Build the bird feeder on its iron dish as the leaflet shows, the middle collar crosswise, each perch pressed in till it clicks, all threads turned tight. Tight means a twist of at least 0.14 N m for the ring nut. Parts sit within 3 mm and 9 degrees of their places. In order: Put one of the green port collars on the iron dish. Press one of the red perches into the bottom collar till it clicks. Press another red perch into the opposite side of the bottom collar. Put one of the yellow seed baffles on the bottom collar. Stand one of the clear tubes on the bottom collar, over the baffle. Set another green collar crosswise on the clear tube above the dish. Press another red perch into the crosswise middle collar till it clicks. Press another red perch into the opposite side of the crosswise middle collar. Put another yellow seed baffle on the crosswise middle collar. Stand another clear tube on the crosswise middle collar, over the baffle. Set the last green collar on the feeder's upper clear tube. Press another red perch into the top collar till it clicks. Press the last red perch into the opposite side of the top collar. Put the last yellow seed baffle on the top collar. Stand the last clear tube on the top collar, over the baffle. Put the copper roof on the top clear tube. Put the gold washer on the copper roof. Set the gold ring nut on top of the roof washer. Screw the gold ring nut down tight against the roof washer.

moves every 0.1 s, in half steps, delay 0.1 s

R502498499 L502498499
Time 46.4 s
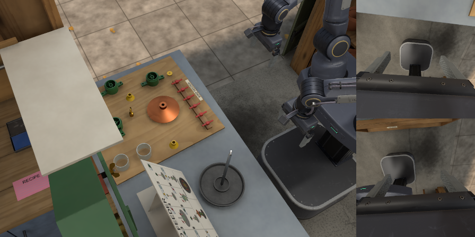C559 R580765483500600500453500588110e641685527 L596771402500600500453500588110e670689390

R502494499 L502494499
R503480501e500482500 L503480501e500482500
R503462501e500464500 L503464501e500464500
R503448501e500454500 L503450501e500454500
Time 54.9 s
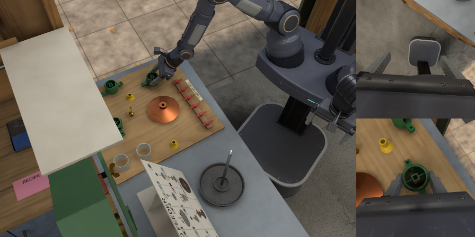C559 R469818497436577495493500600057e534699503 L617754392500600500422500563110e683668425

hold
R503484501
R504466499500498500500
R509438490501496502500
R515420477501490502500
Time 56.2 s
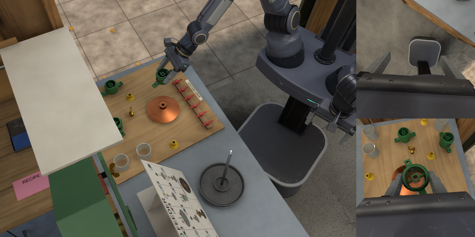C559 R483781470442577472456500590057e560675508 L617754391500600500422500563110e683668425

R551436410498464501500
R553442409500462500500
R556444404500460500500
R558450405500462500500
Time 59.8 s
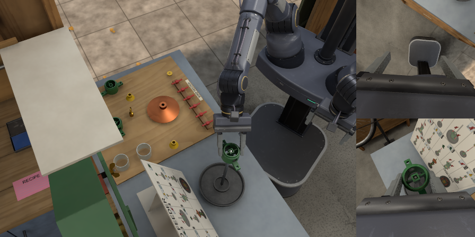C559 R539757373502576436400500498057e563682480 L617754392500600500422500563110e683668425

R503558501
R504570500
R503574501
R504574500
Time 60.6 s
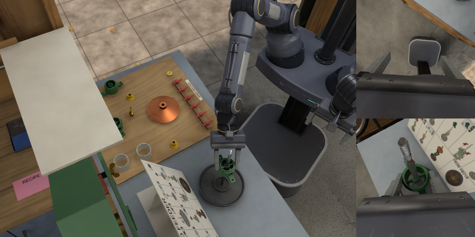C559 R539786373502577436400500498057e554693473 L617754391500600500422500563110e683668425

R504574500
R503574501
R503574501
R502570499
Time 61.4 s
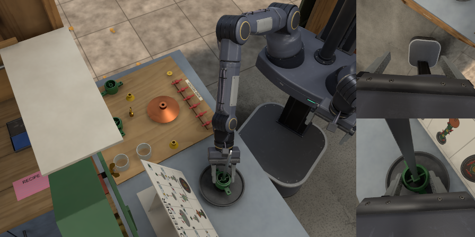C559 R539814373502577436400500498057e545712466 L617754391500600500422500563110e683668425

R502516499500500500515
R502510499
hold
hold
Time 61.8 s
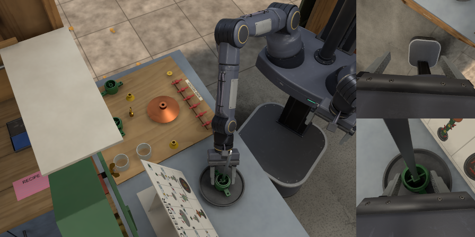C559 R539817373502577436400500498071e544715465 L617754392500600500422500563110e683668425

hold
hold
R504492516
R504486533
R501476559
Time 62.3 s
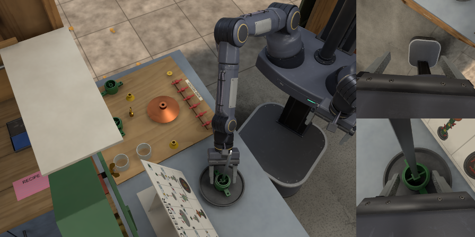C559 R540816375502577436400500498072e543714465 L617754391500600500422500563110e683668425

R500472584500502500460
R497474599500512500460
R494482603500522500460
R491488595500532500500
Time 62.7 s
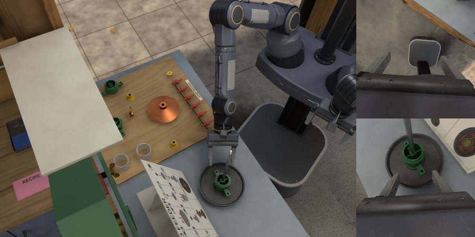C559 R539811392498576435400500504072e540706477 L616754392500600500422500563110e683668425

R490494585500538500500e509468529
R490496581500540500460e510472522
R489498583502540499465e509476518
R488496582503540501500e510478515
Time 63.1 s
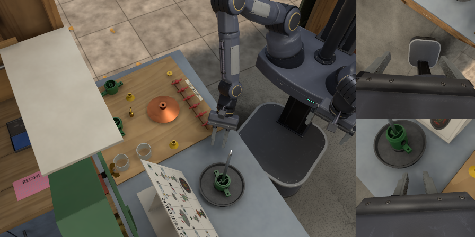C559 R536810410481576438405501530032e541698485 L617754391500600500422500563110e683668425

R488498582501540502500e508482514
R490498581500540500500e506486515
R489496583500540500500
R489496583500540500500
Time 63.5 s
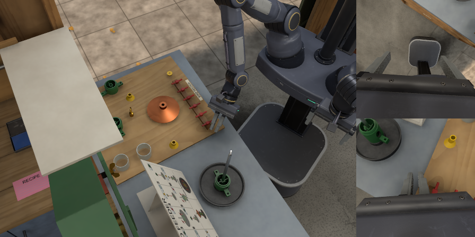C559 R533809428464576446417501556011e542694490 L617754391500600500422500563110e683668425

R491498585500540500500
R493496582501540502500
R492498576503538501500
R493506565502532499500
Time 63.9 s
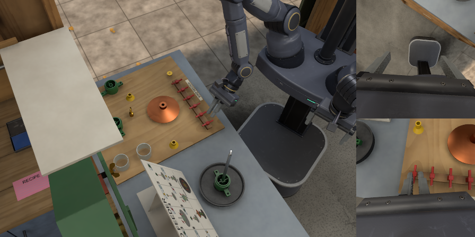C559 R531809445450576459437500578011e543692493 L617754392500600500422500563110e683668425

R495514553500524500500
R499522532500514500500
R503524514500506500500
R503514501
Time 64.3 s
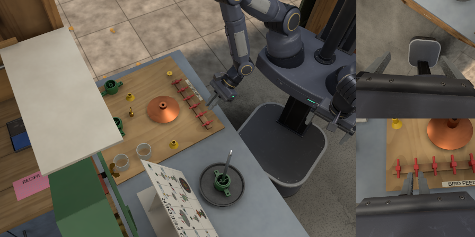C559 R529812454445577467449501586011e541694493 L617754392500600500422500563110e683668425

hold
hold
hold
R492508497
R485518493
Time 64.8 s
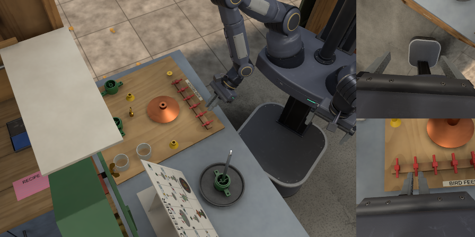C559 R529813454445577467449501586011e540696492 L617754392500600500422500563110e683668425

R485520493
R491516493
R493514494
R494512496
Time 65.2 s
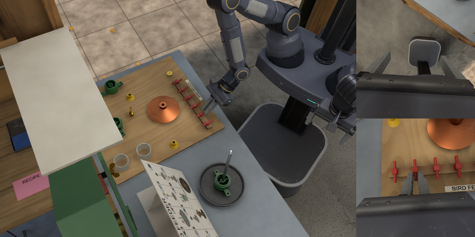C559 R526818453445577467449501586011e537699491 L617754392500600500422500563110e683668425

R497506497
hold
hold
R503500501501500502489
hold
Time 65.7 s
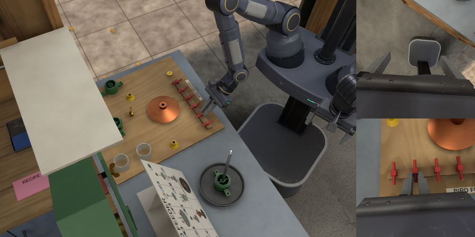C559 R525819452445577467449501586011e537701490 L617754392500600500422500563110e683668425

hold
hold
hold
hold
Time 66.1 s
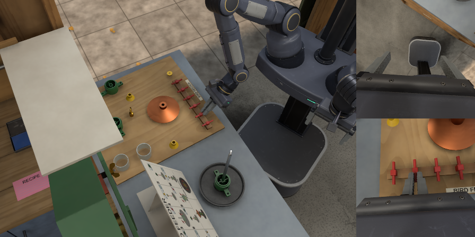C559 R525819452444576467449500586006e536701489 L617754392500600500422500563110e683668425

hold
hold
R502486499
R502472499
R503454492e525458521
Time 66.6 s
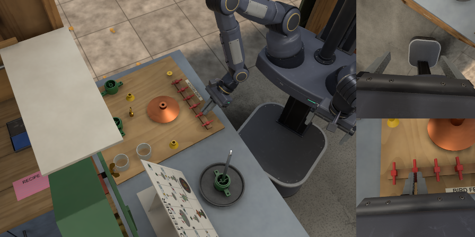C559 R525817452444576467449500586006e537700490 L616754391500600500422500563110e683668425

R509446484e534452517
R516454462500502500500e538462492
R521470436500504500500e533480464
R528484415500506500500e532498443
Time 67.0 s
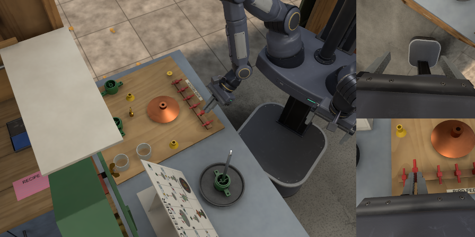C559 R527808446444576468450500587006e544691492 L617754392500600500422500563110e683668425

R532490404500506500500e532506432
R533492400500506500500e532512432
R532492398500506500500e531516435
R534492397500506500500e532522437
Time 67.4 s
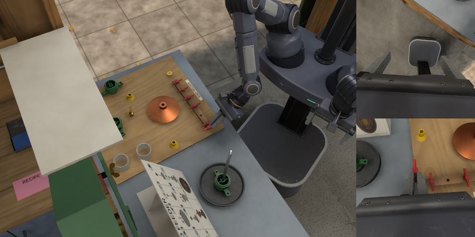C559 R532806426443577471454500589006e551692479 L617754391500600500422500563110e683668425

R534492397500506500500e530524439
R533492400500506500500e527528443
R531494403498506501500
R522502411498504501500
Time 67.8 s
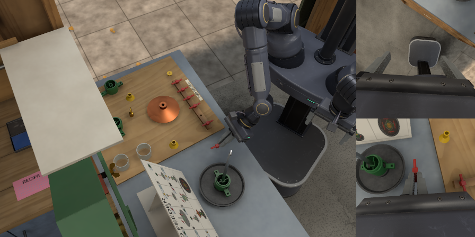C559 R539805405442577474458500591006e557696466 L617754391500600500422500563110e683668425

R510514419500504500500
R494526438
R484534457
R482530475
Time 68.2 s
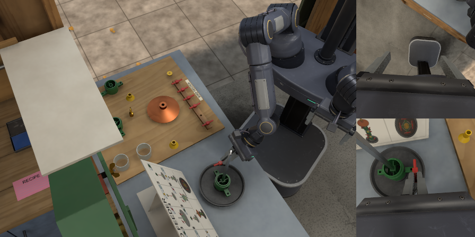C559 R540809390441577476461499592006e561705457 L617754391500600500422500563110e683668425

R489520487
R495510493
R499502498
hold
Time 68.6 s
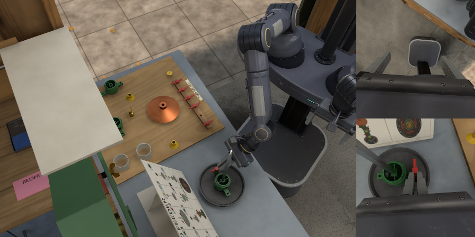C559 R537813387441577475461500592006e560710454 L617754392500600500422500563110e683668425

hold
R504502500
R506506498501502502500
R506512498
R504514499
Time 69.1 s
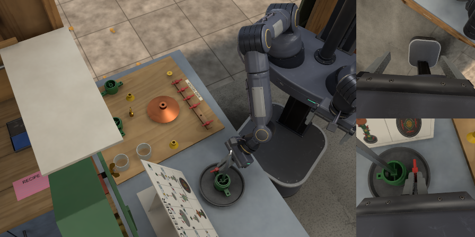C559 R537814386441577476461499592006e560711453 L617754392500600500422500563110e683668425

R502514499
R503516501
R503516501
R503516503
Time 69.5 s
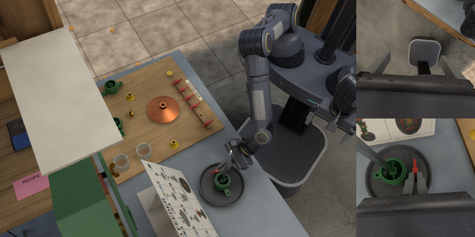C559 R537817386440576475462499592006e561713452 L617754392500600500422500563110e683668425

R503518503
R503516503
R503510501
R503504501
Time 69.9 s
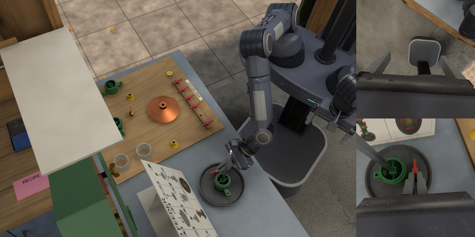C559 R537817386439575475462500592006e561714451 L617754392500600500422500563110e683668425

R503500503
R503496503
R503496503500500500500
R503496501
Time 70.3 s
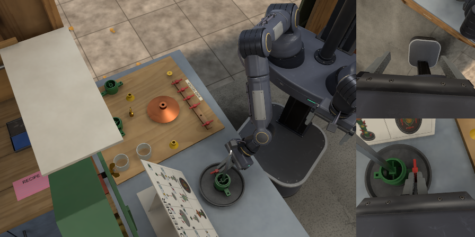C559 R537817386440576476461499592006e561713451 L616754391500600500422500563110e683668425

hold
hold
R504498500500500500510
R504498500500500500506
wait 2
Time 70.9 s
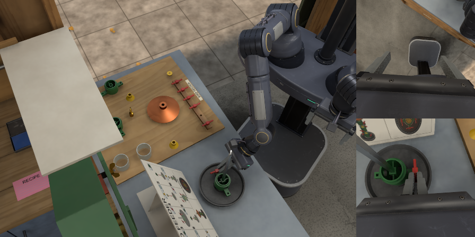C559 R537817386440576476462499592006e561713451 L617754392500600500422500563110e683668425

hold
hold
R505492502
R515482505
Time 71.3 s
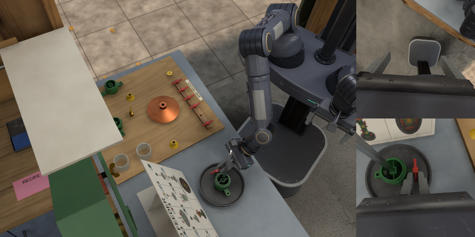C559 R538817386440576476462499592012e561713451 L617754392500600500422500563110e683668425

R525468514
R531458527
R528456545
R517464562500498500500
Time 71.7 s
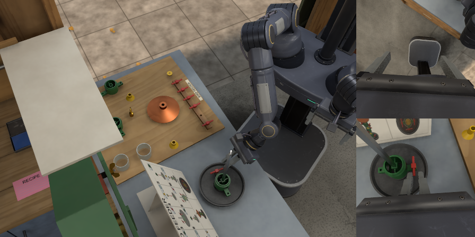C559 R542810390440576475461500592012e562707454 L617754391500600500422500563110e683668425

R501476577500496500500
R487490589500496500500
R476500595500496500500
R471504599500496500500
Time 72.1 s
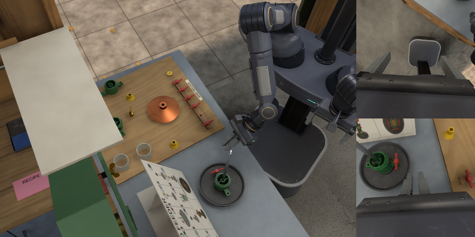C559 R541806407441576473459500591012e560697463 L617754392500600500422500563110e683668425

R470504601502496499500e464480557
R471504603502494499500
R471504603500494500500
R471504603500496500500
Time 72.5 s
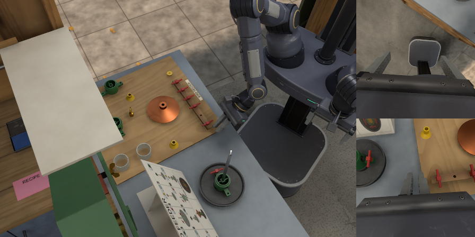C559 R535807428442577471455500589012e554692475 L616754392500600500422500563110e683668425

R471504603500496500500
R470502601500494500500
R473502598
R475502591501496502500
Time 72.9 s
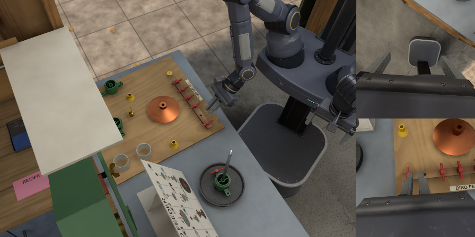C559 R528807449444577469452500588012e547689489 L617754391500600500422500563110e683668425

R479508574501496502500
R482518560
R491524538500498500500e469524525
R496524519e472526511
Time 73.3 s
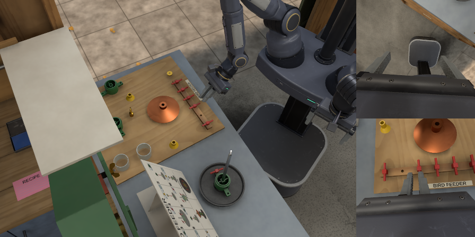C559 R523810464444576468450500587012e542690500 L617754392500600500422500563110e683668425

R500516506
R503506501
hold
hold
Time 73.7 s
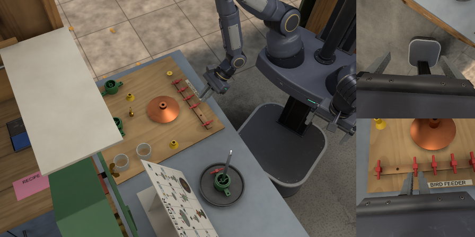C559 R523813465444576467450500586012e538694502 L617754391500600500422500563110e683668425

hold
R494510496
R486518490
R484522491
R489516493
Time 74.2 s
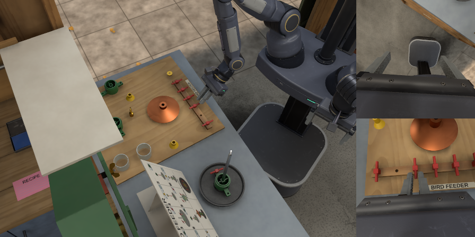C559 R521816464444576467450500586012e536696501 L617754392500600500422500563110e683668425

R492514495
R493512494
hold
hold
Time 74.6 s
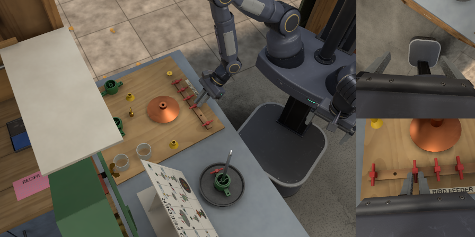C559 R518819463444576467450500586012e534699499 L617754392500600500422500563110e683668425

R503500501500500500488
hold
hold
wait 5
Re496502506
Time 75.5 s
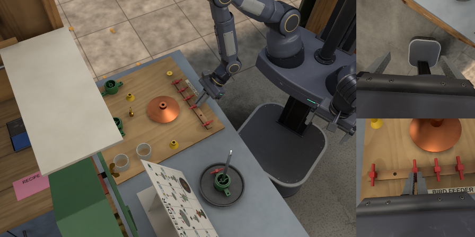C559 R519819463444576467450500586006e534700499 L617754392500600500422500563110e683668425

Re490506519
Re487510527
R502494499
R502482499
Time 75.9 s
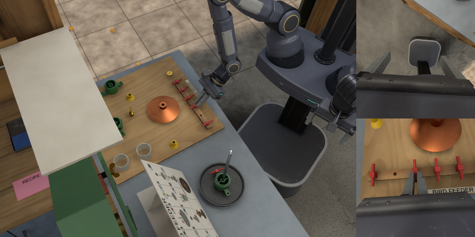C559 R519819463444576467450500586006e533701502 L617754392500600500422500563110e683668425

R503466497
R505452492
R514450480
R524460457500502500500
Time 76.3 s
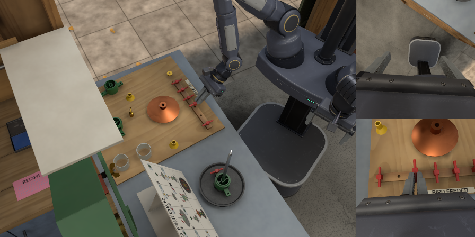C559 R519812462444576467450500586006e537695504 L617754392500600500422500563110e683668425

R533474436
R543486415500504500500
R548492407500504500500e521508421
R549494404500504500500e521512421
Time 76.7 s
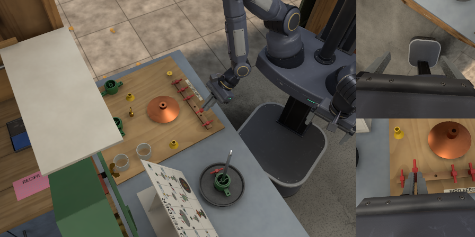C559 R526807447444577469452500587006e544690495 L617754391500600500422500563110e683668425

R551494404500504500500e527514424
R550496402e532516426
R549496404500502500500e532518432
R550494402500504500500e533522434
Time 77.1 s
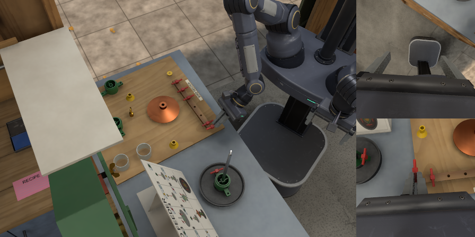C559 R536806427443577470454500589006e549692479 L617754391500600500422500563110e683668425

R551494404
R551494404498504501500
R549494404
R549494402500504500500
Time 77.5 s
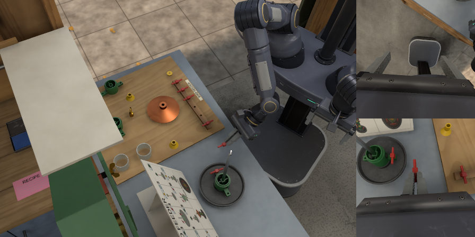C559 R546805407442577472457500590006e557697466 L617754391500600500422500563110e683668425

R549494404500504500500
R550494406
R548494407498502501500
R543496415e523556453
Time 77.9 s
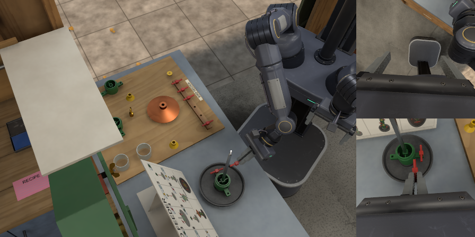C559 R556805386442577474459500591006e565704454 L617754391500600500422500563110e683668425

R529500425500502500500e507564461
R501510435500502500500e502562467
R479518446498502501500
R464522462
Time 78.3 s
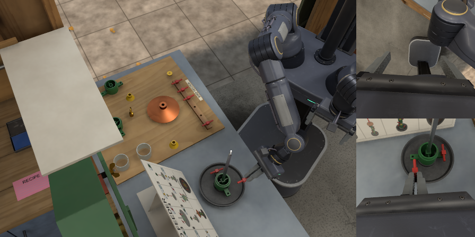C559 R559806371441577475461500592006e569715446 L617754391500600500422500563110e683668425

R456524474
R452524480
R458520484
R468514489
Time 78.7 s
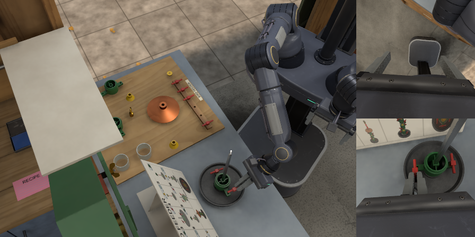C559 R550811365441577475461500592006e567723444 L617754391500600500422500563110e683668425

R482508492
R495504498
hold
hold
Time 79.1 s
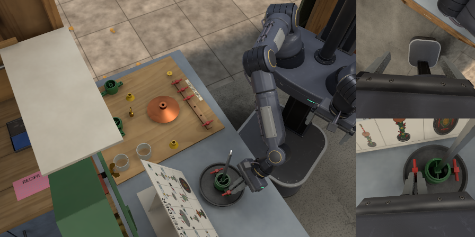C559 R546813364441577474461500592006e566726444 L617754391500600500422500563110e683668425

hold
R504502505501500502500
R505506507501502502500
R504510505
R503512503
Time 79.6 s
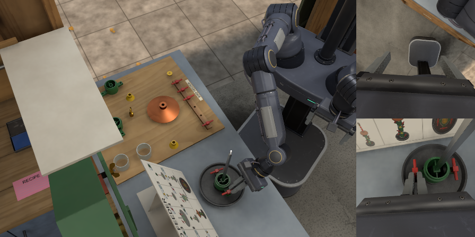C559 R547814365440576475461500592006e566726443 L617754391500600500422500563110e683668425

R503514501
R503516501
R503516501
R503516501
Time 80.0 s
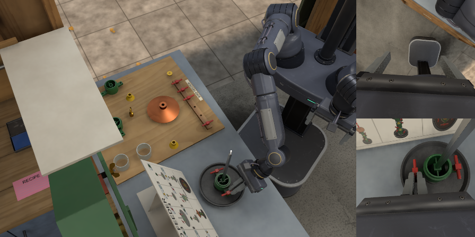C559 R547817365440576475462500592006e566728443 L617754392500600500422500563110e683668425

hold
hold
R503508501
R503504501
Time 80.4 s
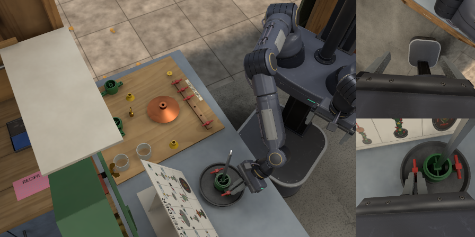C559 R547817365439575475462500592006e567729442 L617754392500600500422500563110e683668425

R503498501
R504496500
hold
R503496503
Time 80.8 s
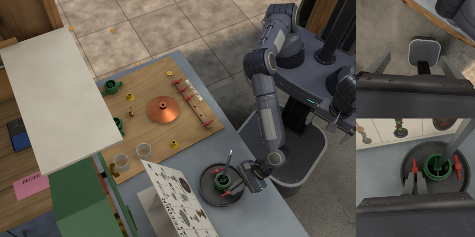C559 R547817365440576475462500592006e567728443 L616754391500600500422500563110e683668425

hold
R503496501
hold
hold
hold
